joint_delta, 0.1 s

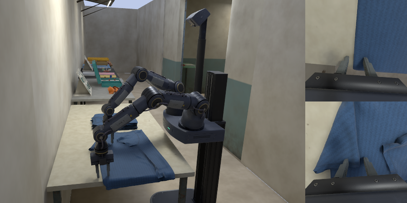R joints -27 76 -22 67 4 45 90, 565 -26 27, 0 0 -100, -96 -28 0, 43. L joints 18 71 2 49 -25 59 -90, 613 349 19, -5 0 -100, -100 -6 5, 40. Torso joints 591. Base. Camera 650 1474 706, -24 -94 -26, -97 23 4

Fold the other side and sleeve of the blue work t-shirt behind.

L501505500497500499500500 B500500500
